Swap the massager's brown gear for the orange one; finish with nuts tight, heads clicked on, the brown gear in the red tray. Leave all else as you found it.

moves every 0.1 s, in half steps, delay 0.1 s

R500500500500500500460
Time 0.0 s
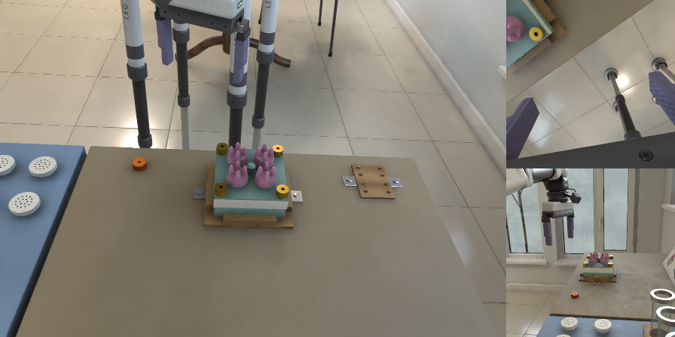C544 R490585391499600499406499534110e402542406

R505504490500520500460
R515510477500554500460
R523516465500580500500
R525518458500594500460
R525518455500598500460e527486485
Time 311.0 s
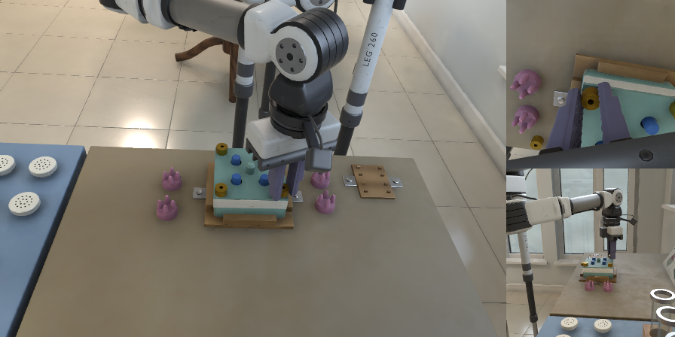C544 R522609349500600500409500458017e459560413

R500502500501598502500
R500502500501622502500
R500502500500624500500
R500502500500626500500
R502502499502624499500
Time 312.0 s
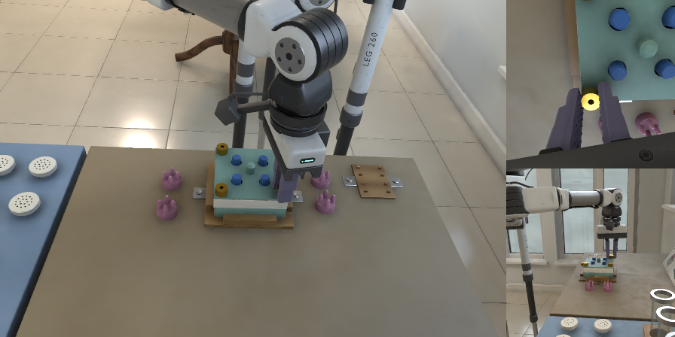C544 R522609349500600500488500599017e460549415

R503502497500624500500
R503502497500626500500
R502502496500626500500e507476502
R503500495499624498500
R502502496499624498500e503492500
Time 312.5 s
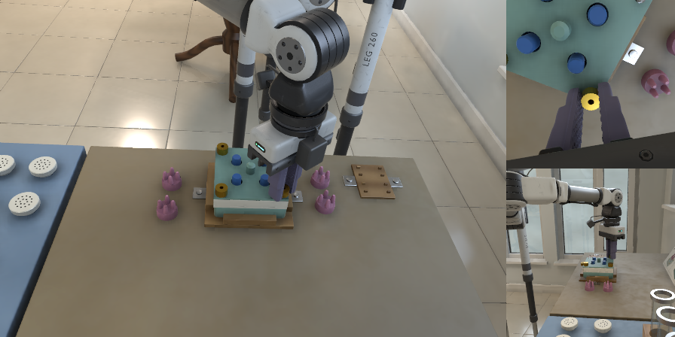C544 R522609350499600501584500554017e462542416

R502500496500624500500e499502498
R502500496500624500500
R502500496499624498500e500502500
R502500496499624498500e498504501
R499500496500624500500e501496502
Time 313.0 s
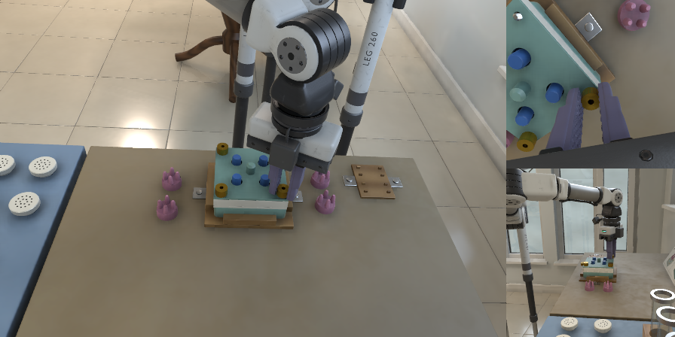C544 R522609350499600500586501449017e462540416

R499500496500624500500e499504498
R499500496500626500500
R500500497500620500510e504486502
R499500498500588500507
R499500498500550500500
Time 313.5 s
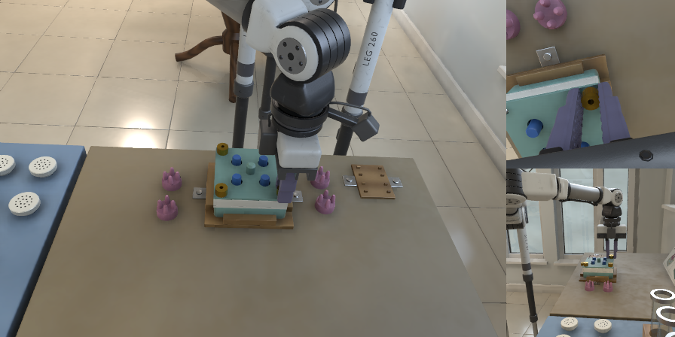C544 R523609349500600500494500400017e463538416

R499500498500520500500
R500500497500506500500
hold
R500500500
hold
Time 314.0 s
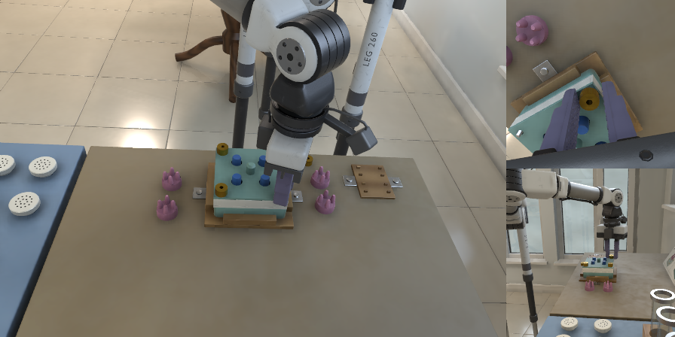C544 R522609349500600500471500404024e463537416

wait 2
R500500500500450500500
R500500500500402500500
R500500500499378498500
R500500500499376498500
R498500501498376501500
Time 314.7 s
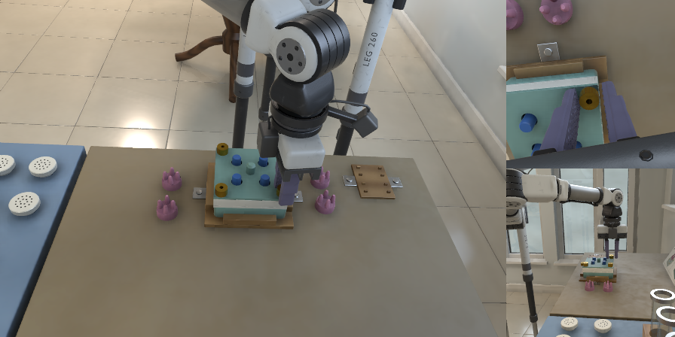C544 R522609349500600500526500403024e462541416

R500502500498376501500
R500502500500376500500
R500500500500376500500
R500500500497376500500
R500500500497376500500
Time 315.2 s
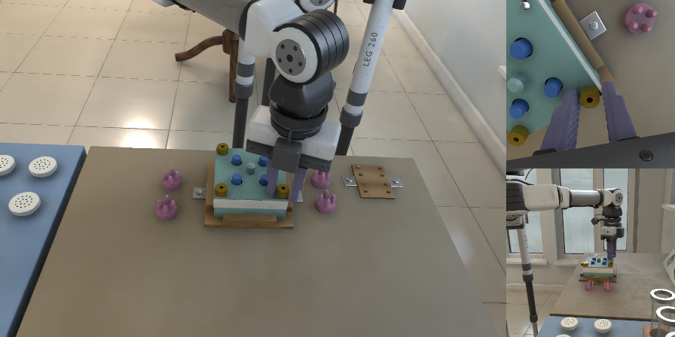C544 R522609349500600500598500480024e460549415

R500500500500376500500e496530495
R500500500500376500500
R500502500500378500500
R500500500500378500500
R500500500497376500500
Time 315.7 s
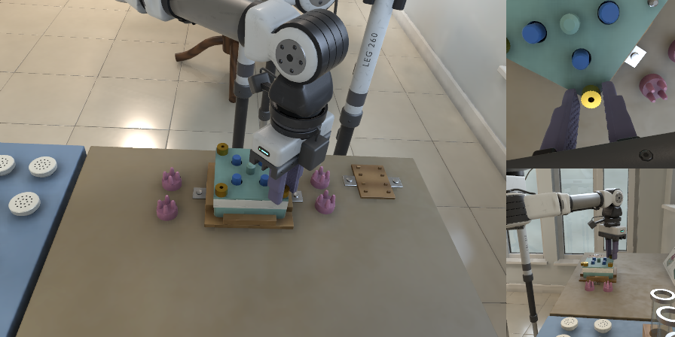C544 R522609349500600500562500579024e459556414

R500500500499376498500
R500500500500376500500
R500500500500376500500
R500502500498376501500
R500500500497376500500
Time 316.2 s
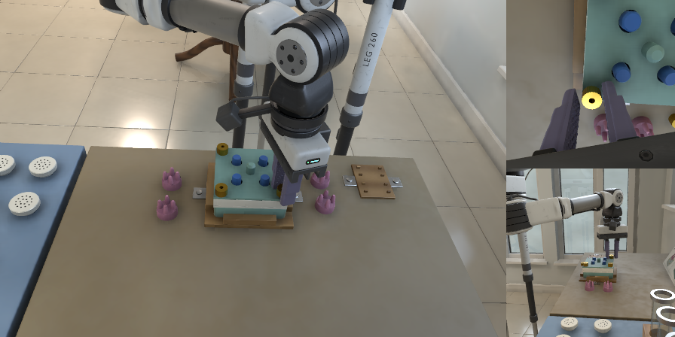C544 R522609349500600500467500595024e459560413

R500500500499376498500
R498500501500376500500
R500500500500376500500
R501500502500382500487
R500500500500414500500
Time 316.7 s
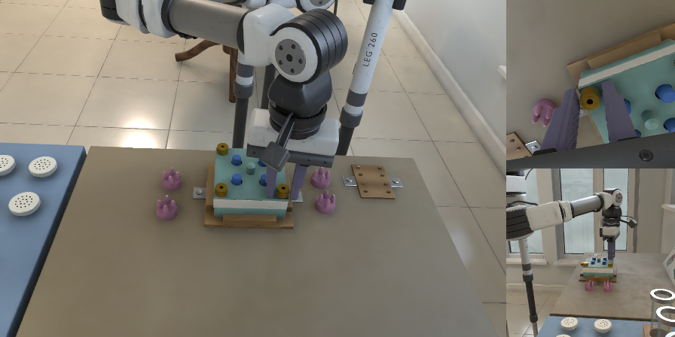C544 R522609349500600500400500502024e459564413

R500500500498450501500
R500500500500478500500
R500500500500494500500
hold
hold
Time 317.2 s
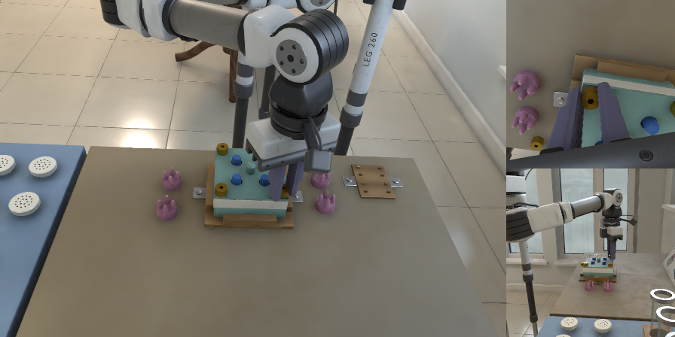C544 R522609349500600500409500459016e459565412

hold
hold
R500500500500548500500e500500500
R500500500500598500500
R500500500500622500500
R500500500500624500500
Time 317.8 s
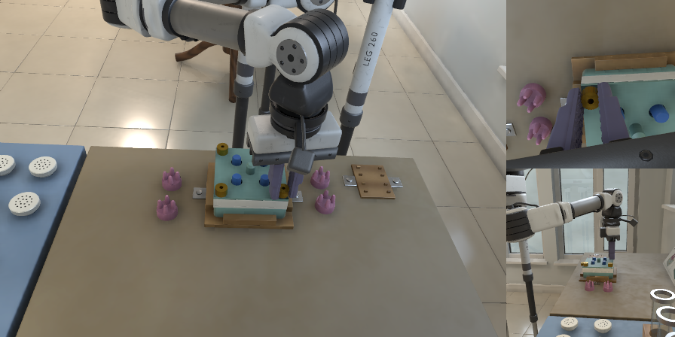C544 R522609349500600500400500491016e459565412

R500500500502624499500
R500500500503624500500e502492499
R500500500503624500500
R502500499500624500500
R502500499500624500500
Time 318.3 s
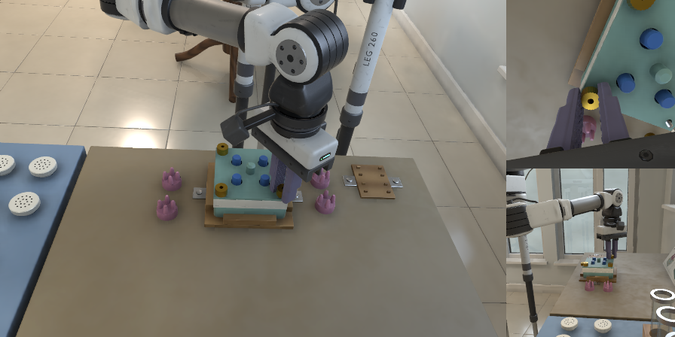C544 R522609349500600500439500579016e459561413

R502500499500622500500
R502500499500622500500
R502500499503624500500
R502500499503624500500e503482500
R502500499500624500500
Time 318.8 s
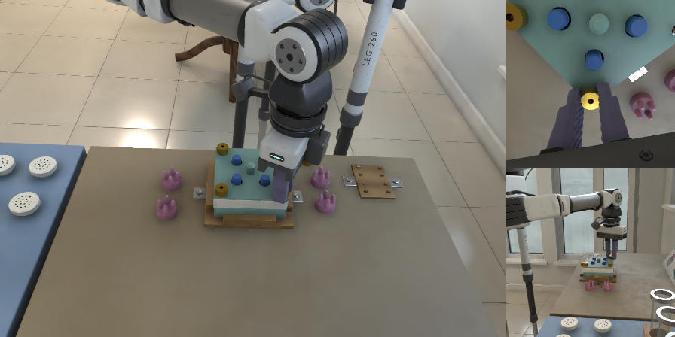C544 R522609349500600500552500585016e459556414

R502500499500624500500
R502500499500624500500
R500500497502624499500
R500500497502624499500e504480502
R500500497502624499500
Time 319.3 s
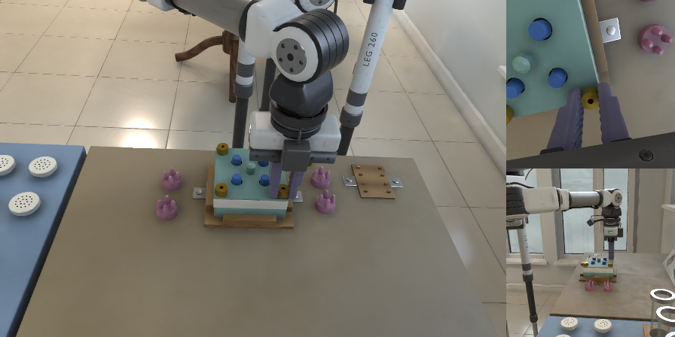C544 R522609349500600500600500502016e460550415

R500500497500624500500
R500500497500624500500
R500500497500624500500
R500500497502624499500e508470504
R500500497502618499510
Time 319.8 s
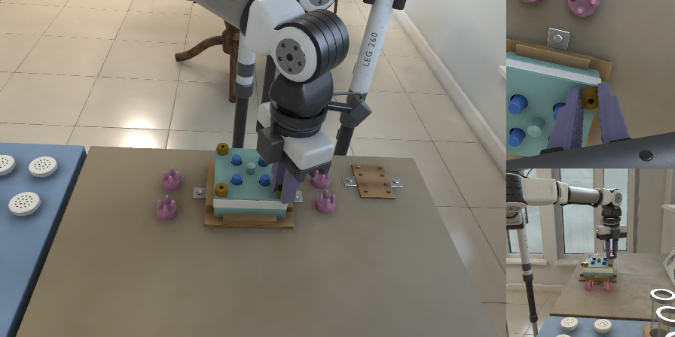C544 R522609349500600500537500407016e461542416

R500500497500586500508
R500500497500550500500
R500500497500522500500
hold
hold
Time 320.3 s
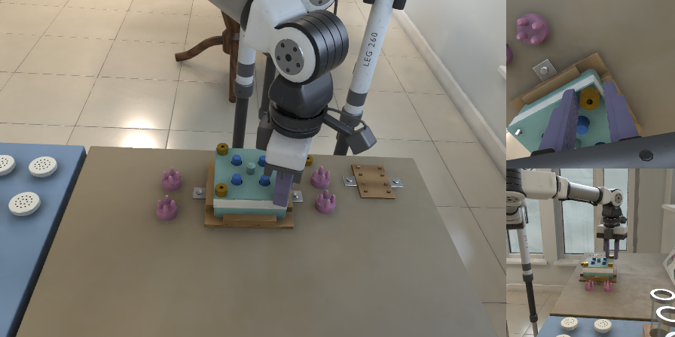C544 R522609349500600500472500404024e463537417

hold
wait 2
R500500500500450500500
R500500500500402500500e489532496
R500500500500378500500
R500500500500376500500
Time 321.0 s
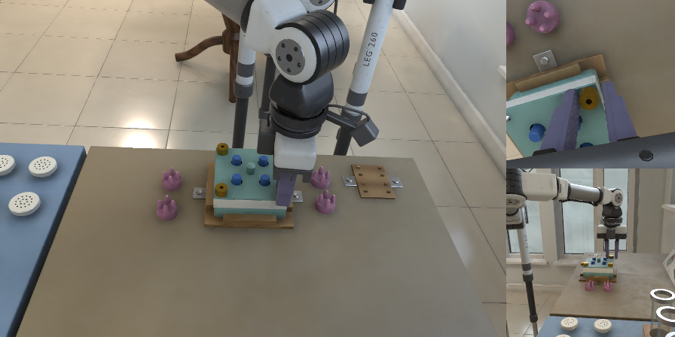C544 R522609349500600500505500400024e462540416

R501500502497376500500
R500500503497376500500
R498500501500376500500
R500500500500376500500
R502502499500378500500
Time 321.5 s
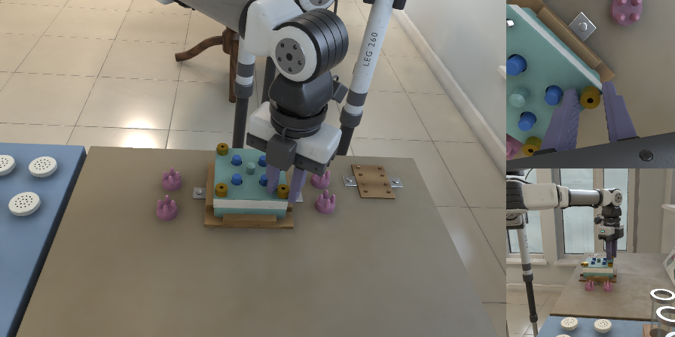C544 R522609349500600500592500460024e460548415

R500502500497378500500
R500500500497376500500e496532495
R498500501500376500500
R500500500500376500500
R499500498499376498500
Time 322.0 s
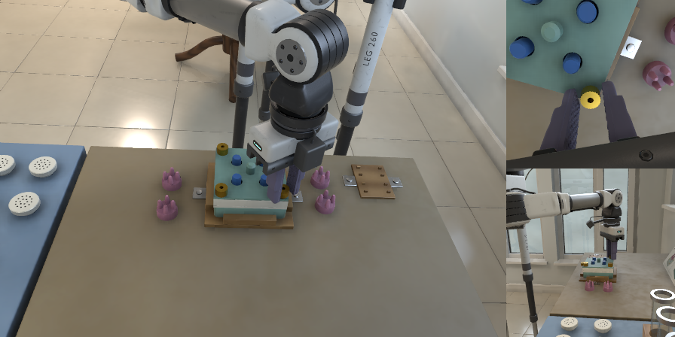C544 R522609349500600500577500564024e459555414

R500500500499376498500
R500500500498378501500
R501500502498376501500
R500500500500376500500
R500500500500376500500
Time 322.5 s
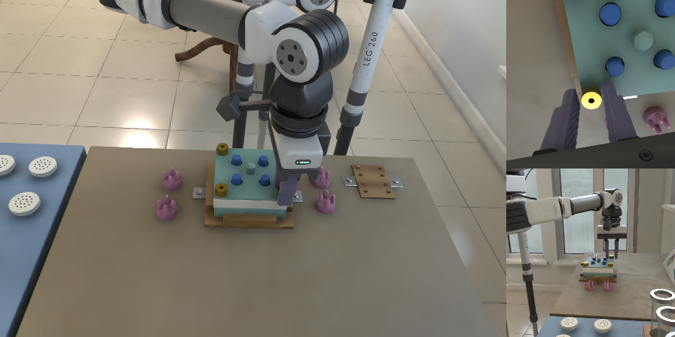C544 R522609349500600500478500598024e459560413

R500500500499376498500
R500502500499376498500
R500500500500378500500
R500500500498378501500
R500500500497382500487e502520496
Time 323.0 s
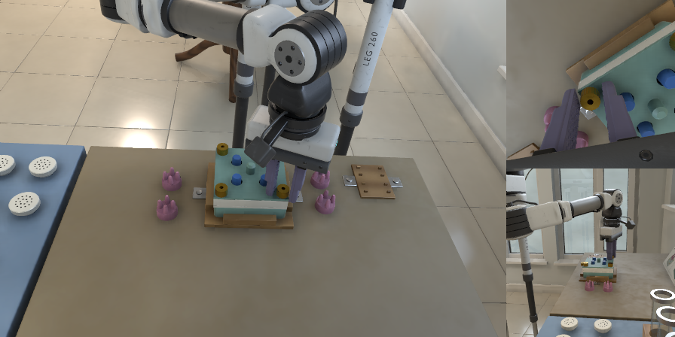C544 R522609349500600500403500524024e459564413

R500500500500412500500
R500500500500450500500
R500502500500480500500
R500500500500494500500
hold
